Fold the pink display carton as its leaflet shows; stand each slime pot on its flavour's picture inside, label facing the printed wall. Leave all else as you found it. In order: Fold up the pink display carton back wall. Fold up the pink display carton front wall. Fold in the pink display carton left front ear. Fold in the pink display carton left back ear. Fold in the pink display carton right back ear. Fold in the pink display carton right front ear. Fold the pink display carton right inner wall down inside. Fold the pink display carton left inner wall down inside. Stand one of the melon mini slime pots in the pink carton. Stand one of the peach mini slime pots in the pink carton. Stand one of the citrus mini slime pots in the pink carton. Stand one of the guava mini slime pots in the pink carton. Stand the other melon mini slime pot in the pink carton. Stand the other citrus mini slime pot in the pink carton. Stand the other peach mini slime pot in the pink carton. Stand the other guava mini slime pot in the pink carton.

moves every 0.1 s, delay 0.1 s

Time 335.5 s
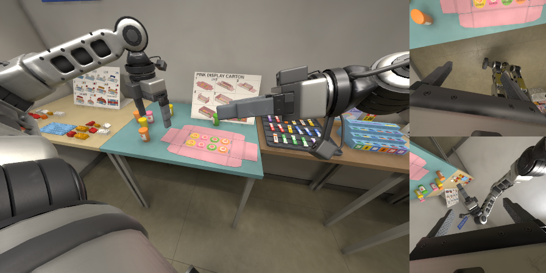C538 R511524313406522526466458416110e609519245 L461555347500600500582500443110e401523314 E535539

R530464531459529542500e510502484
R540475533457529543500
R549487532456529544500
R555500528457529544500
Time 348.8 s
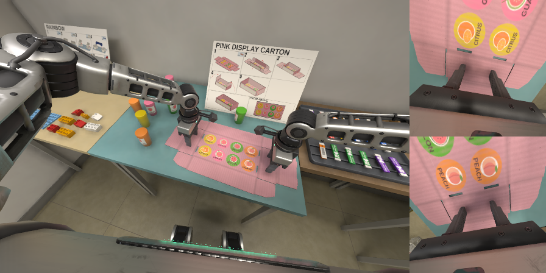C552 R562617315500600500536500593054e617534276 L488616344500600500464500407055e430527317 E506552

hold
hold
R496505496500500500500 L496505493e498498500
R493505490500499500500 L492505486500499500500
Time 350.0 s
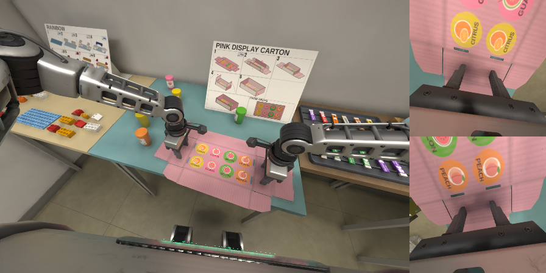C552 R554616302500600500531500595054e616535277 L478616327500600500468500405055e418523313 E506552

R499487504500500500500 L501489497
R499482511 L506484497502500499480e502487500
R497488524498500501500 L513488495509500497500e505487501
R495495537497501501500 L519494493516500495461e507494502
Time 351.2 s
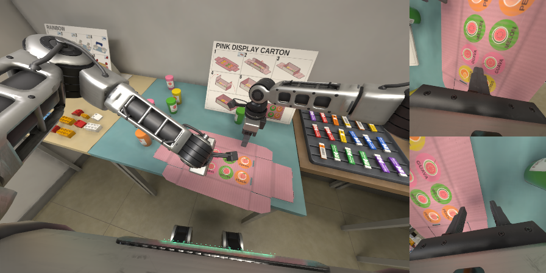C552 R540611340497600491532509594054e594536296 L506611317514590542471544415000e437528318 E506552

R467502512 L527502491
R476502507 L519501493
R488501504 L510500496
hold
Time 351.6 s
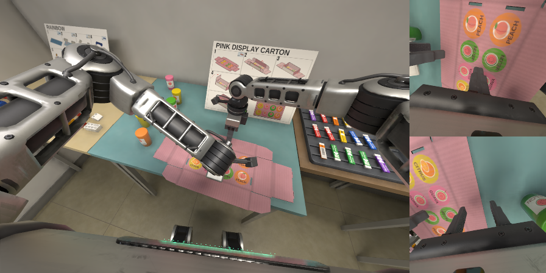C552 R527612345498600491532509594054e581537302 L516611313514590542471544415000e449531318 E506552

R500500500
hold
R501500499 L498501501499500500510e500497500
R506499492 L492500504497500501508
R512499483501500500500 L484499507495500501507
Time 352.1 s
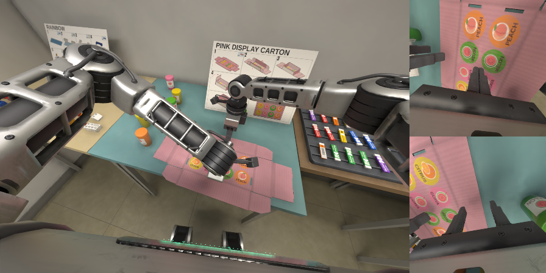C552 R527611344498600492532509594054e582537302 L516611314514590541471543415010e448529318 E506552

R518499473502500500500 L475499510492500502500
R522498466502500500500 L468499513490500504515
R524498463502500499500e534491482 L465498515489500504500
R524499462502500499500e532492480 L464498515488500504512
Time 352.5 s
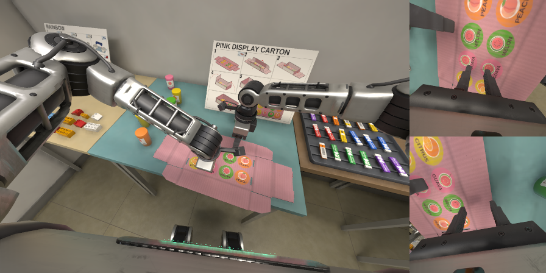C552 R535611333498600494532506594054e593535297 L506611318511595531469532411029e438526318 E506552

R524498462501500499500e532495477 L463498515488500504500
R525498462501500499500e531495475 L464498515488500504510
R524498463502500499500e528496474 L465499514488500504500
R522500465e525497474 L468500513489500504504
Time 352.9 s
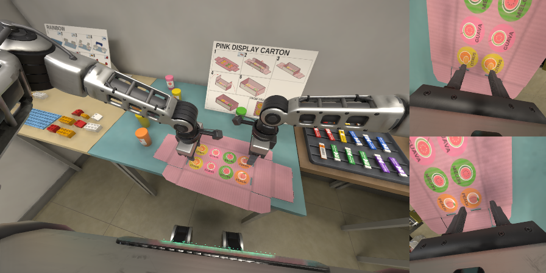C552 R546610317499600498533502595054e607532287 L490610324505599513468514406051e423522315 E506552

R518505472501500499500 L477506509492500503500
R512511481 L485513506496500502500
R506516490 L492515503498500502500
R503516496 L498514502
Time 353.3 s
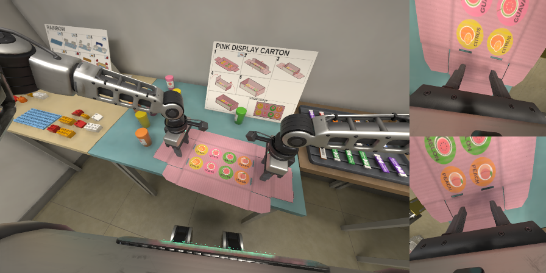C552 R553612304500600500533500595054e616533278 L479613329501600500468501405055e417523313 E506552

R501512499500499500500 L500511500
R500508501 L500507500
R502505503500500500500 L503505503
R504505506 L505505506
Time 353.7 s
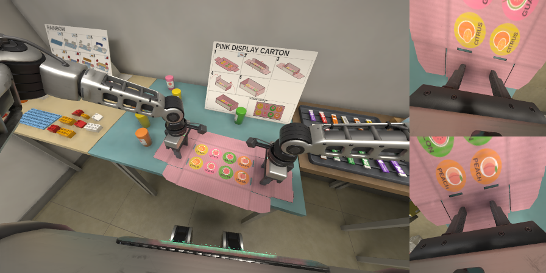C551 R554617304500600500532500595054e616535278 L478617330500600500468500405055e418525314 E506552

R506505508 L507505508
R507504509 L507505508500501500500
R506501506 L505501505
R503495504500501500500 L503496502500500500495
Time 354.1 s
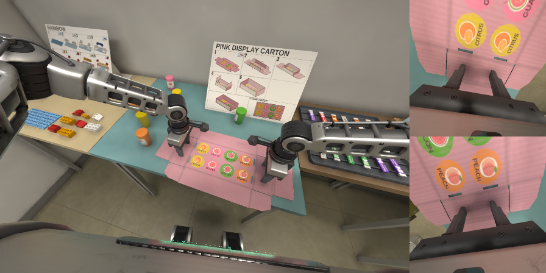C551 R556617306500600500532500595054e616535277 L480617332500600500467500405056e421526314 E506552

R499487507 L504488498502500499500
R496482514499500500500 L507483494505500498473e498485499
R493487528498500501500 L514488489512500496500e501487500
R490495541497500501500 L520495485519500494480
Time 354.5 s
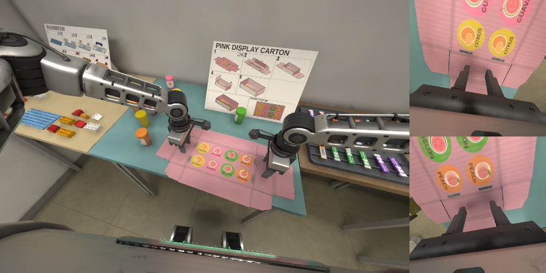C552 R555612311500600499533501594054e614532280 L483612331502600506467507406028e421522314 E506552

R487499547496500501500e473500529 L525498482522500493500
R484499546497500501500e471501528 L529499481521500493494
R479500543498500501500e467504527 L534500481515500494500
R471501538498500501500e463506526 L537500482509500495500
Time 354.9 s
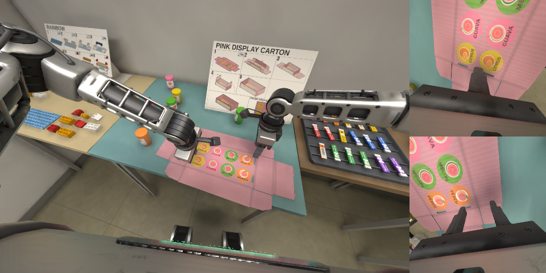C552 R550610328498600494533506594054e605532289 L493611323511594534469535412000e425523316 E506552

R463502530e460506524 L539501483
R459503522500500500500e459506521 L539502485501500500500
R464502516 L533502488
R473502510 L523502491
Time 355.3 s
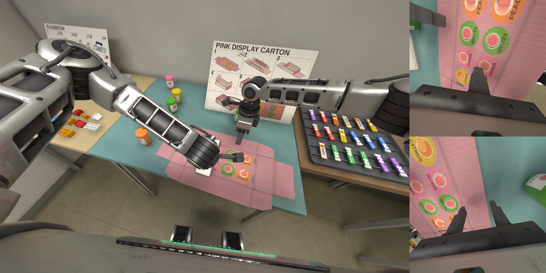C552 R533611343497600491533509594054e583535302 L512611315514590541470544415000e446531318 E506552

R485501505 L512501496
hold
hold
hold
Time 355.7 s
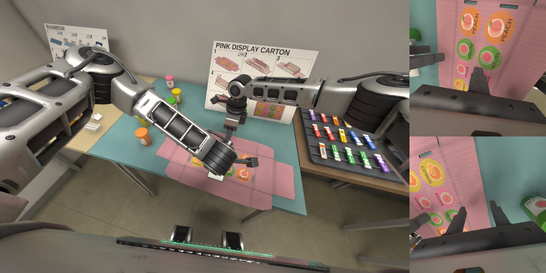C552 R527612345497600492533509594054e580536303 L516612313514590541470543415000e449532318 E506552

hold
R500508500501500500500 L499506500
R499515500 L499512500
R499515499501500500500 L499514499
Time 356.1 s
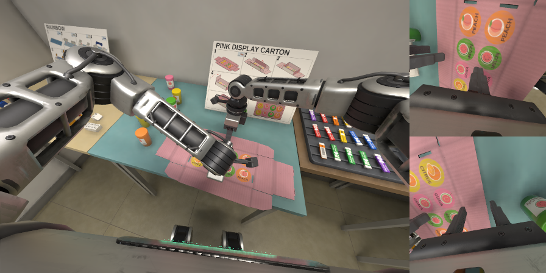C552 R527613345497600493533508594054e580537303 L516612313514590541470544415000e449532318 E506552

R499510498 L500513500
R499505496 L500510500
R498504493 L500512501
R497504490 L501512503499500500500
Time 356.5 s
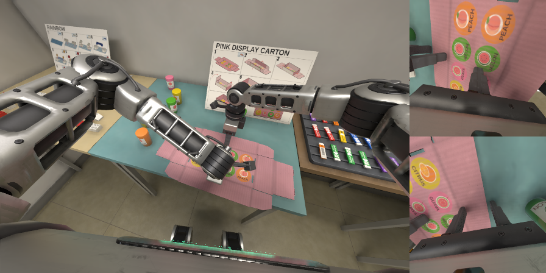C551 R527617344498600495533506594055e580539303 L516616314514590542470544415000e450535318 E506552

R496503489 L502512505
R497503491 L502512506
R496503490 L502512508
R496502489
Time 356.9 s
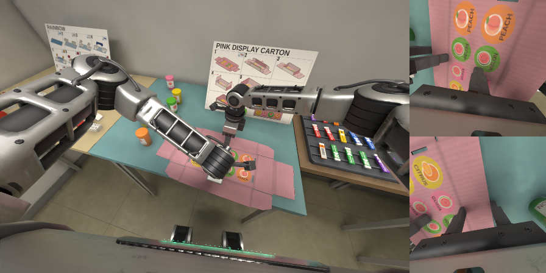C552 R526617343498600496533504594056e581539302 L516616314514590541470544415000e450535318 E506552

R496501490 L503511508
R496499490
R496497490
R496497490
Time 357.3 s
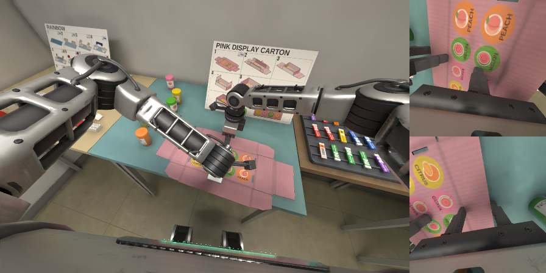C552 R526616343498600497533503594057e581538302 L516616314514590540470543415000e450535318 E506552

R496497490
R496496489495500501500
R496494489494499501500e499495501
R496492489492499502500
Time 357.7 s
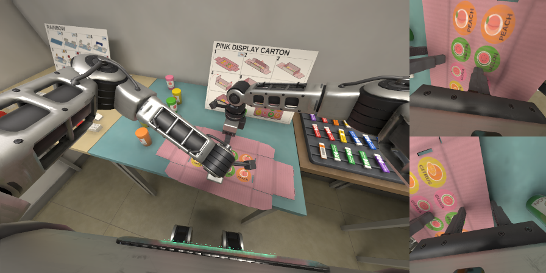C552 R526614343498600497533503594057e582537302 L516616314514590540470543415000e450535318 E506552

R496489488491500503500
R495486486489500503500
R494484484486499504500
R493483480483500506500 L502511507
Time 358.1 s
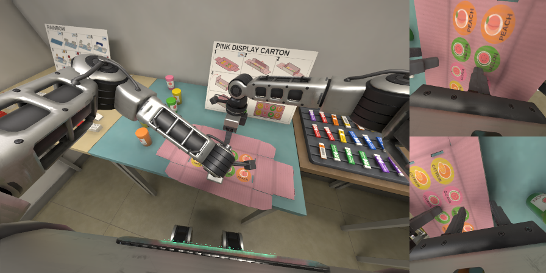C551 R526608341496599489533511594056e582535303 L516616314514590540470543415000e450535318 E506552

R492484477480500507500 L502511506
R491489474479499507500 L502510505
R490495472480499507483 L501510504
R491506473482500506500 L501509502
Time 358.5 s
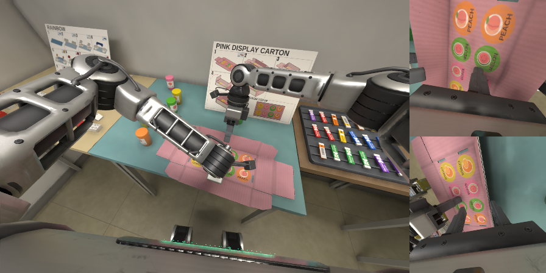C551 R523599332487592463530539587054e581536303 L516616314514590541470543415000e450535318 E506552

R492515478485500505475e494515499
R495524485490500503500 L501509501
R497525490494500502500
R499522495496500502500
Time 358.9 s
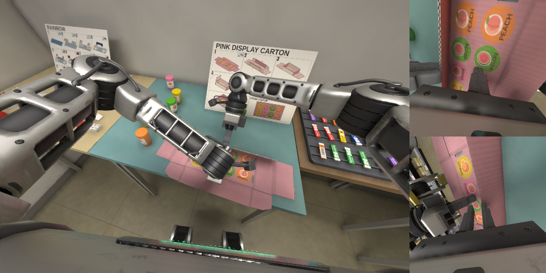C551 R520604324482584448528555579017e579541303 L516616314514590542470544415000e450535318 E506552

R499513497498500501507
R502503503504500498500
R505494511509500496513 L500508501
R509490524513500496500 L500500500
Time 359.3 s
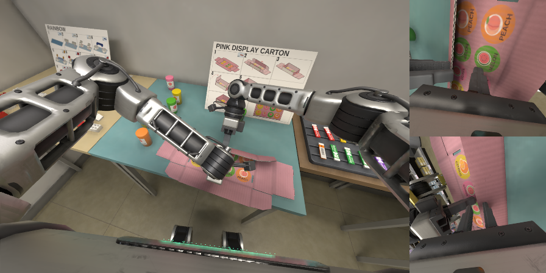C551 R519607324482583448528555579024e578543303 L516616314514590542470545416000e450536318 E506552

R511489532514500496495 L500492499
R509484526 L499486497499500500500
R504480514501500499476e496485503 L497484494498500501522
R499488498498500500500 L494490484492500503500e497491501
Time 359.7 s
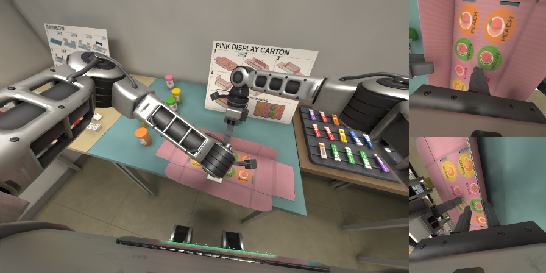C552 R523600335486592462530540586017e578535303 L516612312514590540470543415000e448532318 E506552

R495499485497500501495 L491497473486500504539e497495500
R493516478497500501500 L488501465483500505500e496498500
R492529477 L487503462483500506510
R493531481 L489503469486500506500
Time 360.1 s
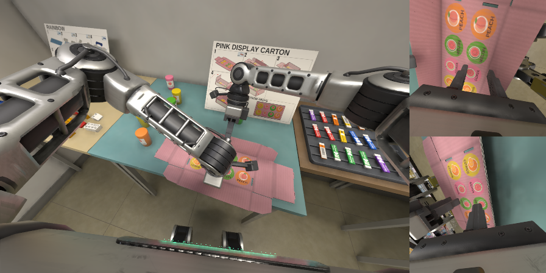C552 R521602328486590459530544585000e580538302 L511610300508598521468522408055e447531318 E506552

R495525486 L493502479490500504500
R498515492 L496502489495500502500
hold
L500500500499500500500
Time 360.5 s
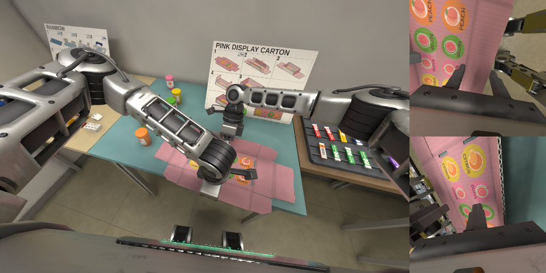C552 R519611323486590459530544585000e581542301 L509611292503600509467509406055e446532318 E506552

hold
hold
R498500496 L498501496
R497502492 L497502492
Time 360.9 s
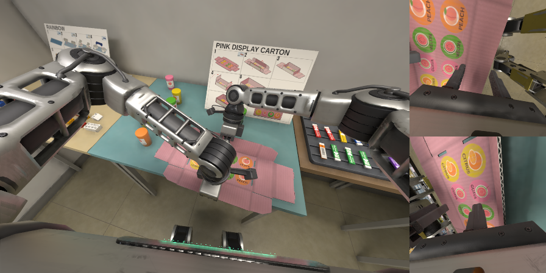C552 R519611323486590459530544585000e581542301 L509611292503600508467508406055e446532318 E506552

R498508493 L497509493
R499514497 L499517497499500501500
R500515500 L500516500
R500513501 L501510502
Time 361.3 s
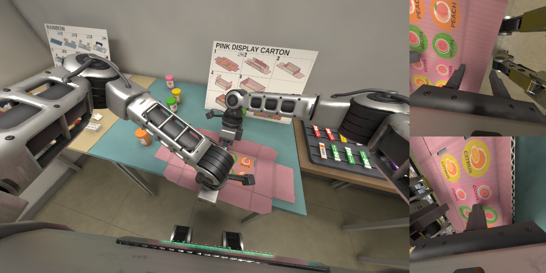C552 R519614321486590459530544585000e581544301 L508615289502600507467508406055e447535318 E506552

R500511499 L502505504
R499513499 L503502507
R499513497 L504502510
R498513495 L503502511
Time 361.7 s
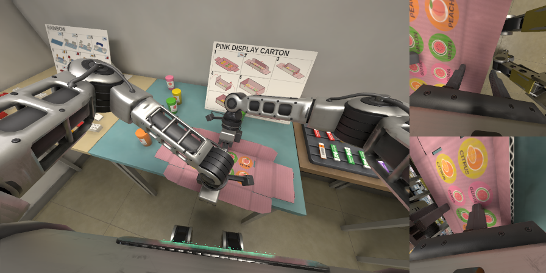C551 R519616321486590459530544585000e580545301 L508617291502600507467507406055e447537318 E506552

R498513494 L503502510
R497513492 L503502511
L503501511
L503500511
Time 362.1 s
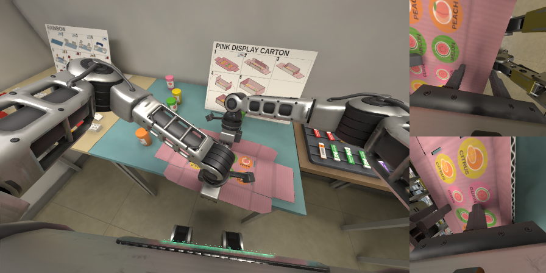C551 R519616321486591460530542586000e581545301 L509617292502600505467506406056e447536318 E506552

L502498511
L502496510
L502495510
L502494510
